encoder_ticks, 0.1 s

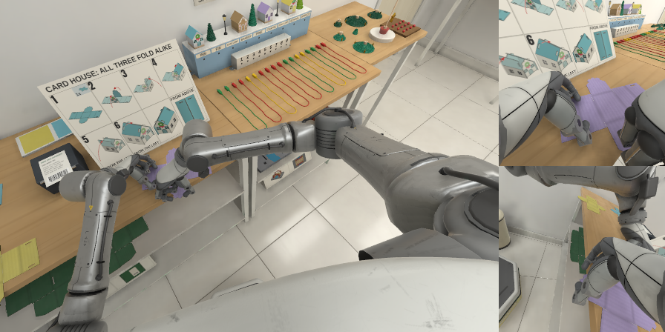R joints 53 25 -75 100 70 -52 -8, 486 98 813, -14 -1 -99, 1 100 -2, 17, tips 16 28 122, 17 74 123, 7 47 80, -11 44 71. L joints 9 13 -11 106 32 -66 28, 598 159 806, -3 -54 -84, -100 3 2, 30, tips 14 -18 122, 17 -81 123, 7 -47 81, -11 -43 72. Torso joints 774. Base. Head -17 56. Camera 119 -21 1461, 53 -16 -83, -29 -96 0
2656,2332,1200,3188,2844,1458,1958,17,16,28,122,17,74,123,7,47,80,-11,44,71,2151,2201,1918,3251,2408,1293,2365,30,14,-18,122,17,-81,123,7,-47,81,-11,-43,72,774,0,0,2048,1853,2685

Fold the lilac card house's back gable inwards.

2653,2326,1198,3168,2851,1464,1941,17,16,28,122,17,74,123,7,46,80,-11,44,71,2148,2200,1915,3234,2411,1304,2356,28,14,-21,124,15,-83,126,7,-47,80,-11,-43,72,773,0,0,2048,1853,2685
